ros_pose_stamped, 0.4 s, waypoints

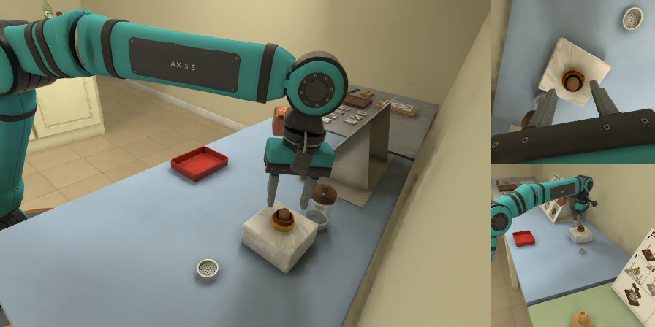R 694 539 115, 0 0 -100, -58 -81 1, 54. Camera 942 210 423, -65 56 -51, 60 79 10
pose: {position: {x: 0.6941, y: 0.5387, z: 0.1150}, orientation: {x: 0.952, y: -0.306, z: -0.001, w: 0.003}}
gripper: {position: 0.0541}

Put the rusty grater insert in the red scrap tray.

pose: {position: {x: 0.6946, y: 0.5383, z: 0.0827}, orientation: {x: 0.952, y: -0.307, z: 0.000, w: 0.002}}
